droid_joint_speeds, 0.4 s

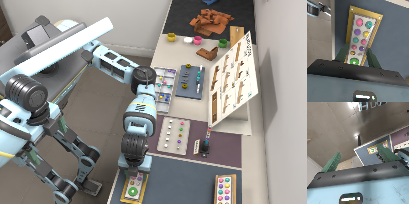R joints 154 52 -72 119 -47 115 -100, 326 -236 336, 0 0 -100, 0 100 0, 110. L joints 115 -2 -86 73 83 -93 -1, 509 -80 32, 0 0 -100, 97 23 0, 54. Torso joints 354. Base. Camera 790 -550 1031, -28 62 -73, 91 42 0

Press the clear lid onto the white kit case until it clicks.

[0.00, 0.00, 0.00, 0.00, 0.00, 0.00, 0.00, 0.00, -0.01, 0.00, -0.01, 0.00, -0.01, 0.01, 0.00, 0.58, 0.000, 0.000, 0.000, 0.000]
